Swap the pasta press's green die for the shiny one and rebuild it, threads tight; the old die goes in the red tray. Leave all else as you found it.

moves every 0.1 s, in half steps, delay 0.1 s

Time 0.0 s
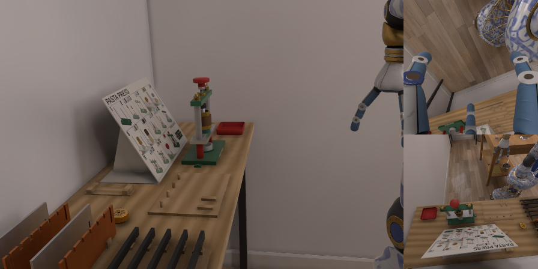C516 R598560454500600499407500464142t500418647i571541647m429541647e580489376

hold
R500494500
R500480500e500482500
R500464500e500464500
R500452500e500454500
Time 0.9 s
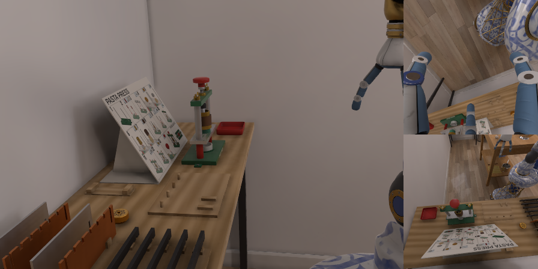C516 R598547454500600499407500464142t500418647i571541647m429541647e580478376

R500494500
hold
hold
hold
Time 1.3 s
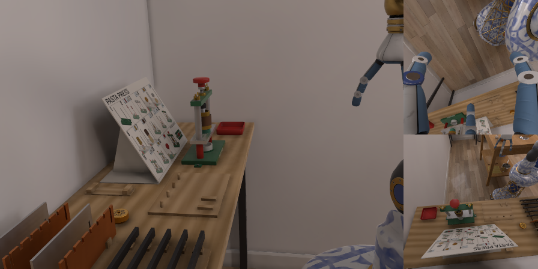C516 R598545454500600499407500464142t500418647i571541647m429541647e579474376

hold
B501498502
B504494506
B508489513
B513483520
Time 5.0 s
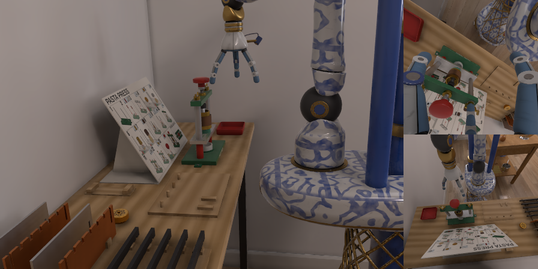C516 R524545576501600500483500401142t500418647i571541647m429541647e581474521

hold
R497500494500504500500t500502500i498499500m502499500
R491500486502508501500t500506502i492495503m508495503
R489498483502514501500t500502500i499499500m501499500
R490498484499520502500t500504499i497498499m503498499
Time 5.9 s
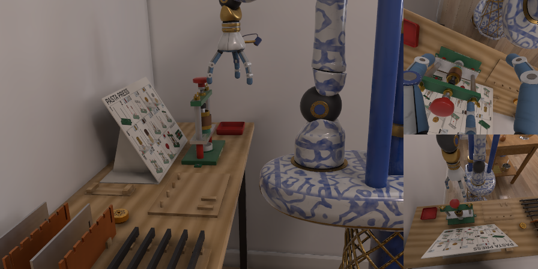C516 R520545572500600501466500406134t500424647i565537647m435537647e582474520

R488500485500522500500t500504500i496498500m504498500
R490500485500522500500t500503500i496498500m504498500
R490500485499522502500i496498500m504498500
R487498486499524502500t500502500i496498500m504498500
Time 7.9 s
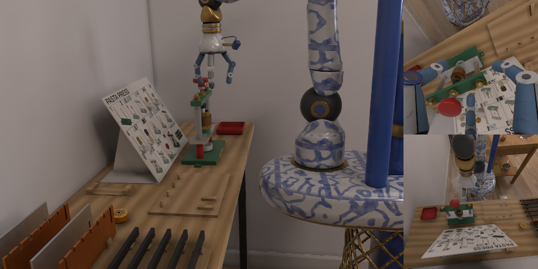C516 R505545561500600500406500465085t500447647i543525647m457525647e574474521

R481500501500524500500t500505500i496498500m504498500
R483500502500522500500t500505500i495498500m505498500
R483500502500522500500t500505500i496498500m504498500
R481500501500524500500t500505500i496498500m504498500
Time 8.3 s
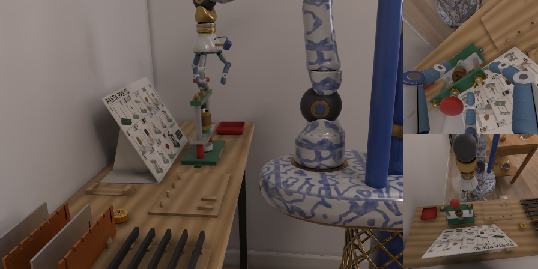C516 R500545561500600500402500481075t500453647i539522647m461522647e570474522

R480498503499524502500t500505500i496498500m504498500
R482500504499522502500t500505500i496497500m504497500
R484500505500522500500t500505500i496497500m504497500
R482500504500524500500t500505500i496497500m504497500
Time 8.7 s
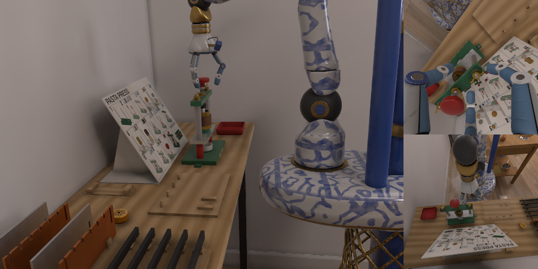C516 R497545562500600500400500499064t500459647i534520647m466520647e567474523

R482500504500524500500t500505500i496498500m504498500
R482500504500522500500t500505500i496498500m504498500
R482498504500516500500t500504499i495498499m505498499
R484500505502510501500t500511497i486492495m514492495
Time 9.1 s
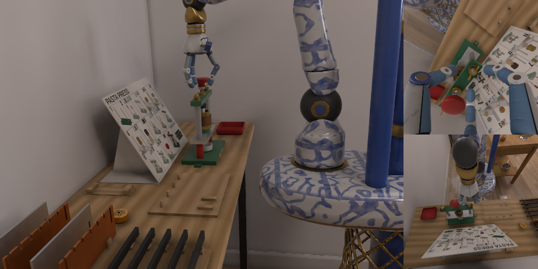C516 R493545563500600500401500516053t500465647i530517647m470517647e563475524

R489500503t500502500i499500500m501500500
R496500500500502500500t500505500i495497499m505497499
Rt500496502i506503503m494504503
Ri504502501m496502501
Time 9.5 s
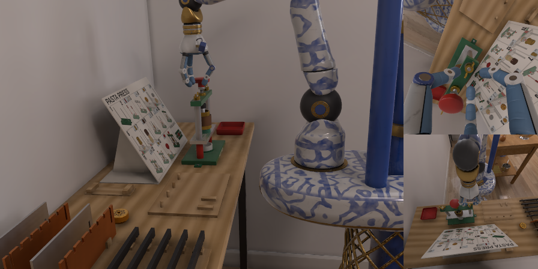C516 R490545563500600500402500521040t500471646i523514645m476514645e561476525

R497500501
R478500502
R456504502
R445516501
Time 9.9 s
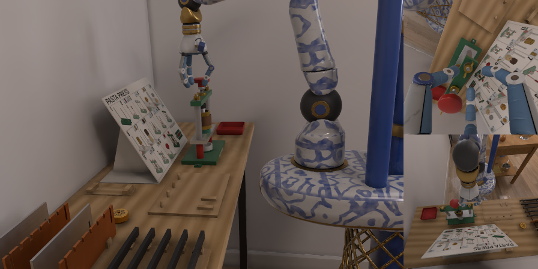C516 R489544564500600500402500521047t500468647i527516646m473516646e559476525

R448526500499498502500
R466532500
R486534502
R499532502
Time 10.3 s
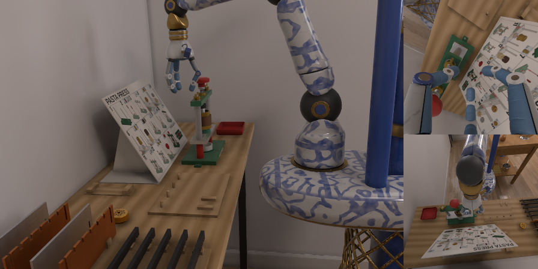C516 R479549564500600500402500520047t500468647i527516646m473516646e550479528

R502528501
R500518500
hold
hold
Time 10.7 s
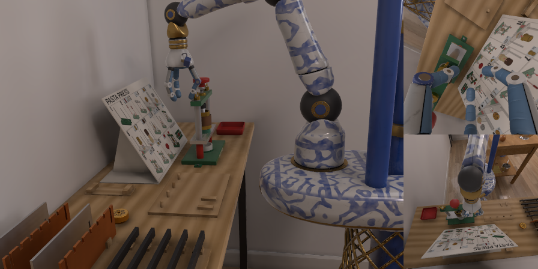C516 R478555564500600500402500520047t500468647i527516646m473516646e549479528

hold
R519498490
R536498483
R547498493t500498500
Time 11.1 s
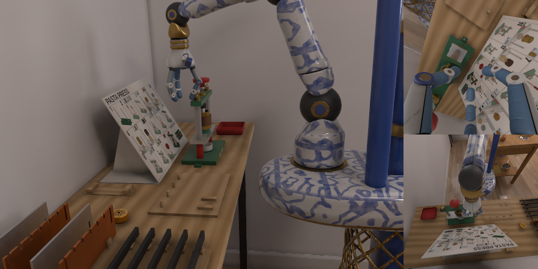C516 R480555563500600500402500520045t500471646i527516646m473516646e551478528

R544500514
R531500536t500495501
R511498549
R486500544t500497500
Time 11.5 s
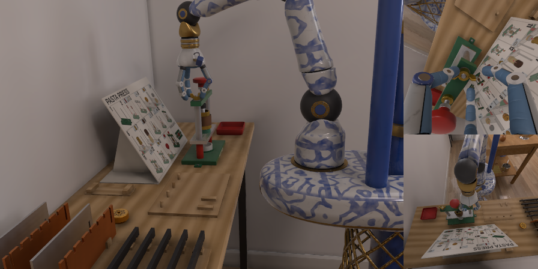C516 R488555566500600500402500520047t500468647i527516646m473516646e557477526

R467500532t500499500
R457500509
R457500487t500503499
R470500466t500505499
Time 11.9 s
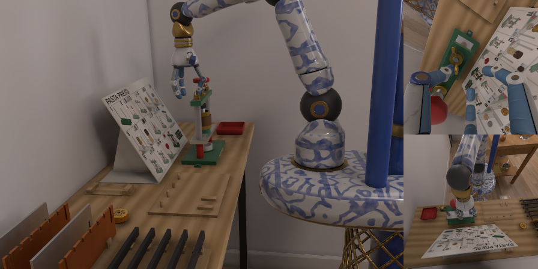C516 R481555571500600499402500520050t500463647i527516646m473516646e550479530

R487500455t500505499
R512498452t500503500
R532498465t500501500
R543500487
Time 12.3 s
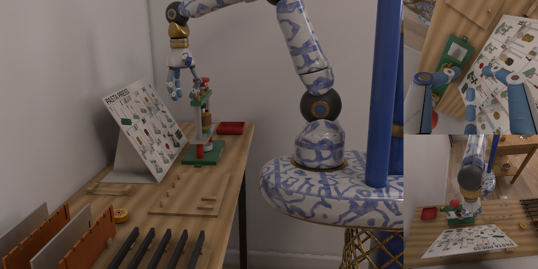C516 R480555563500600500402500520045t500472646i527516646m473516646e550479528

R545500508t500496501
R535500532t500494502
R520500549t500493502
R490500549t500497501
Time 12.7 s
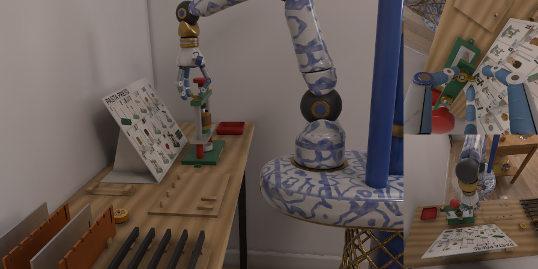C516 R488555565500600500402500520047t500468647i527516646m473516646e557477526

R470500536
R460500513
R457500491
R467500469t500504499
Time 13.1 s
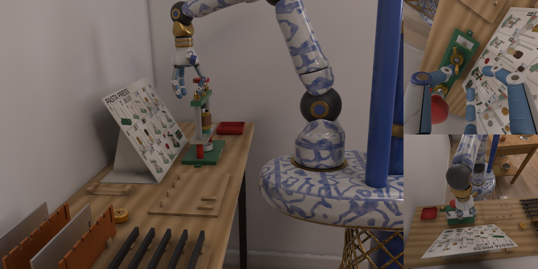C516 R482554571500600499402500520050t500464648i527516646m473516646e550479530

R485498456t500505499
R510498451t500504499
R531500462
R542500484
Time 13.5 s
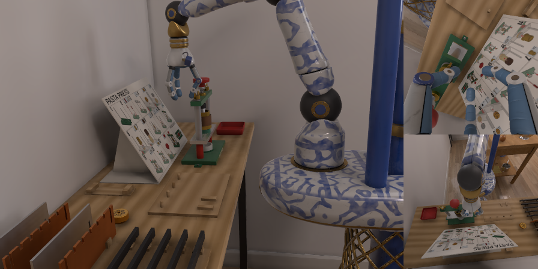C516 R480554563500600500402500520045t500471646i527516646m473516646e550479528

R545500505t500497501
R536500530t500495501
R521500547
R495500549t500497501
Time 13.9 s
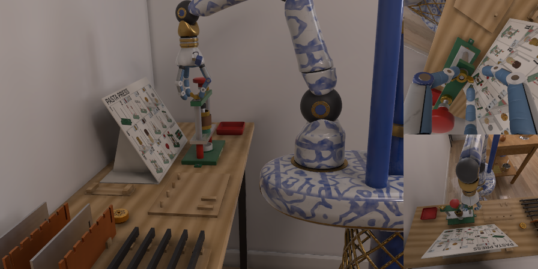C516 R487554565500600500402500520047t500468646i527516646m473516646e557477526

R473500538
R459500517
R457500496t500502499
R465498472t500504499
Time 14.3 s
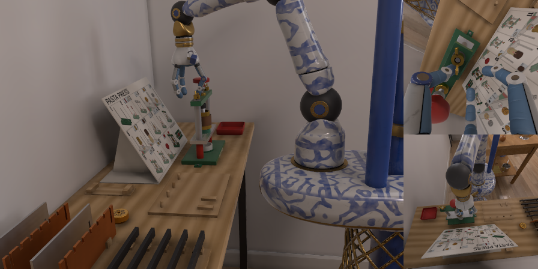C516 R482554571500600499402500520050t500464648i527516646m473516646e551479530

R481498458t500505499
R504498450t500505499
R527498458
R542500481
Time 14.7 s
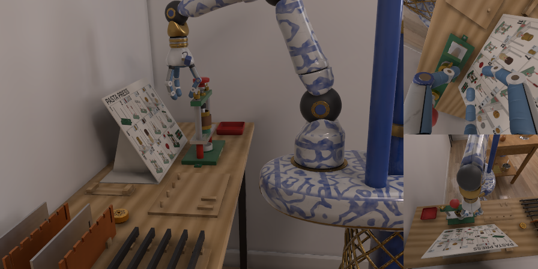C516 R479554564500600500402500520046t500471646i527516646m473516646e550479528

R546500502
R538500527t500495501
R524498544t500493502
R498500551t500495501
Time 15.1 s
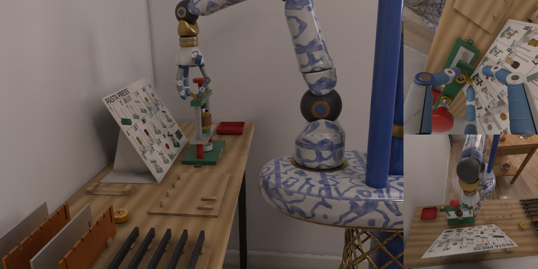C516 R487554564500600500402500520047t500469646i527516646m473516646e557477526

R476500542
R462500521
R457500500
R463500476t500503500
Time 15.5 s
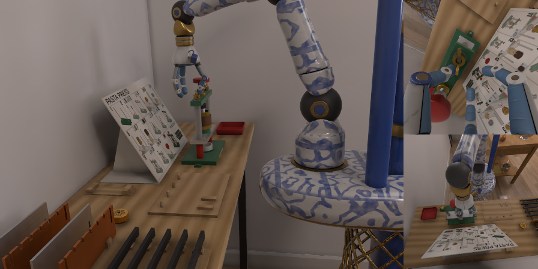C516 R482554571500600499402500520050t500464647i527516646m473516646e551479529

R476500460t500505499
R499500450
R521500455t500503499
R540498476
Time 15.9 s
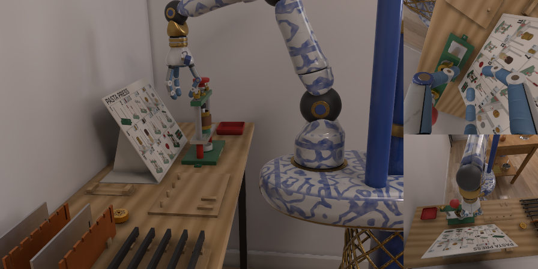C516 R479554564500600500402500520046t500470646i527516646m473516646e550479528

R547498497t500499501
R540498523t500498501
R527500535501498498500t500497500i501501500m499501500
R521502520501486498500t500498500
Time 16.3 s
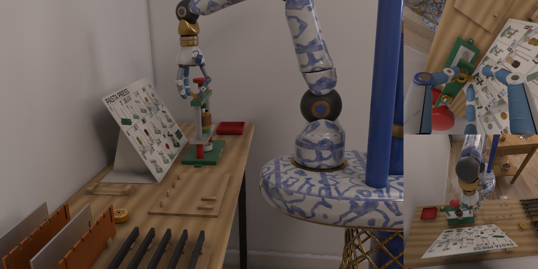C516 R488553565499600500402500520047t500469647i527516646m473516646e557476526

R522504496500474500500
R517502489500478500500
hold
hold
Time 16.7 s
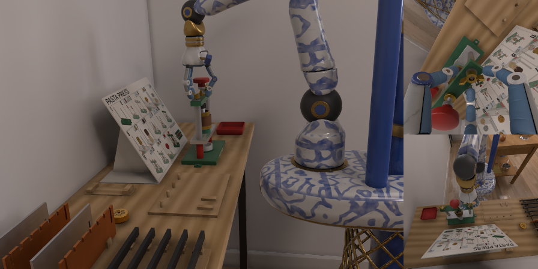C516 R491554565500600500400500506050t500467647i528517646m472516646e560476526

hold
R500500500500488500500
R498502499500474500500t500502500i498499500m502499500
R498502499500468500500t500503499i496498499m504498499
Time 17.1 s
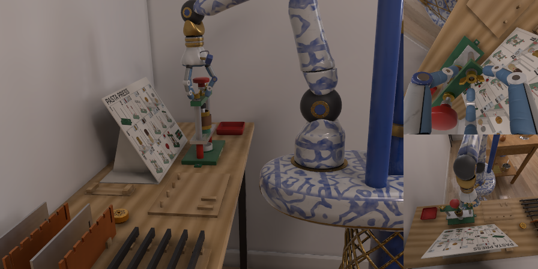C516 R491554565500600500400500500050t500467647i528517646m472517646e560476526

R501500498500470500500t500502500i499499500m501499500
R501500498500480500500t500504499i496497499m504497499
R500500500t500508498i491494497m509494497
Rt500501500i498499500m502499500
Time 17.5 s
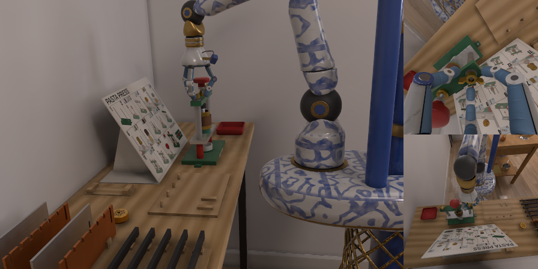C516 R491554565500600500402500482042t500471646i525514646m475514646e560476526

Rt500500501
Rt500501502i499500502m501500502
Rt500503501i498499501m502499501
Rt500504500
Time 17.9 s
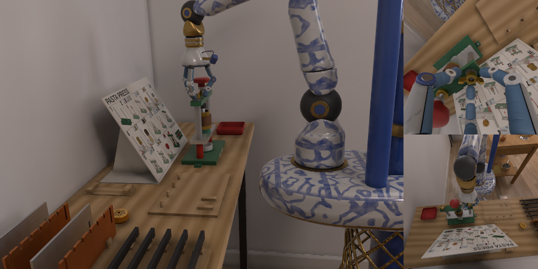C516 R491554565500600500402500482036t500474647i522513646m478513646e560476526

Rt500505500i496498500m504498500
Rt500505500i496498500m504498500
Rt500505500i496498500m504498500
Rt500505500i496498500m504498500
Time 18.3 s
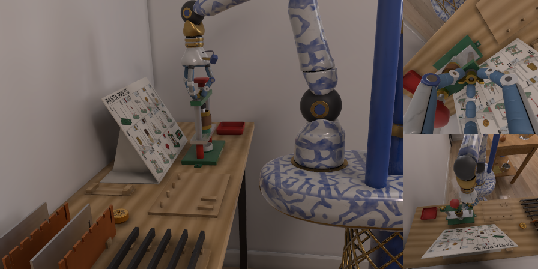C516 R491554565500600500402500482026t500479647i518511646m482511646e560476526

Rt500505500i496498500m504498500
Rt500501500i496497500m504498500
Rt500499500i496497500m504497500
Ri495497500m499500500
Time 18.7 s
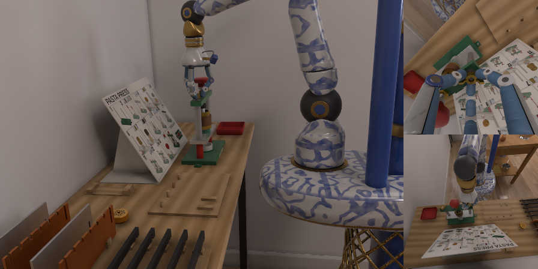C516 R491554565500600500402500482019t500482647i516509647m485509647e560476526

Rt500504498i496498498m503498498
Rt500510496i490495494m510495494
Rt500514494i484492490m516491491
Rt500511495i485493491m515492492
R500500500500496500500t500508497i488494494m511494495
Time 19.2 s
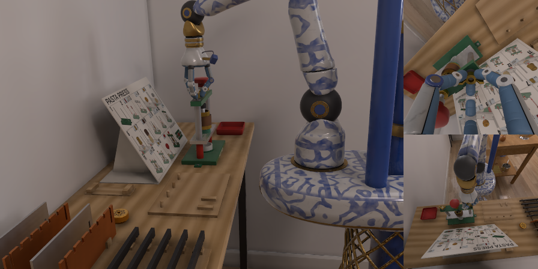C516 R491554565500600500402500482015t500485646i514507646m486508646e560476526

R500500500500472500500
R500500500500450500500
R500498500500460500500t500508496i487494493m513494493
Rt500509495i485493492m514493492
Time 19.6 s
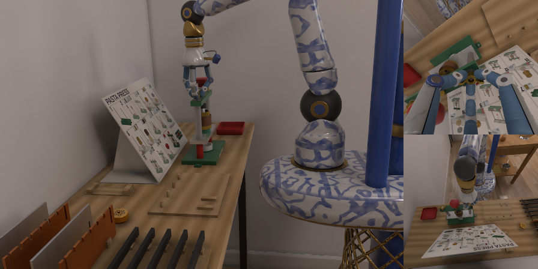C516 R491555565500600500407500464015t500485646i514507646m486508646e560476526

Rt500508496i487494493m513494493
R500500500500500500500t500507497i487495494m512494494
R500498500
R500488500
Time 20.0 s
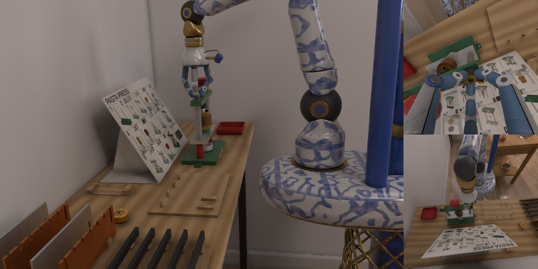C516 R491554565500600500409500458015t500485646i514507646m486508646e560476526

R501478498
R499476488500504500500
R498482474500508500500
R493506449500514500500
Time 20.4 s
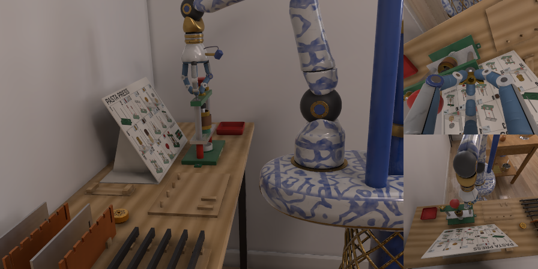C516 R491551564500600500409500459015t500485646i514507647m486508646e561476525

R492530426500522500500
R490548411500526500500
R491556405500526500500t500509496i485495493m514494493
R490562407497526501500t500510495i484494491m516493491
